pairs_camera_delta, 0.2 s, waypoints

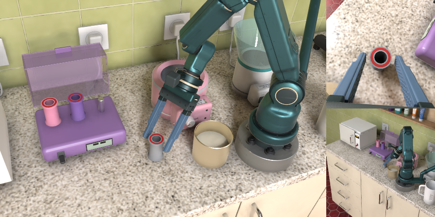R -13 74 819, -43 88 18, -76 -46 45, 52. Camera 657, 6 -74 -67

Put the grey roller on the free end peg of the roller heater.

position x=-5 y=+12 z=+3 rotation rx=+0.1 ry=-0.1 rz=+0.0
